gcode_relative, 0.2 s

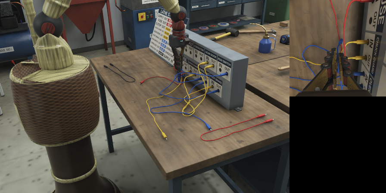R 642 -78 121, 0 0 -100, 100 3 0, 3. Base. Camera -33 -1325 716, 31 82 -47, 92 -38 -7

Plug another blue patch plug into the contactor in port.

G91 G1 X-2.4 Y3.7 Z1.5 A0.2 B0.0 C0.8 S0.4
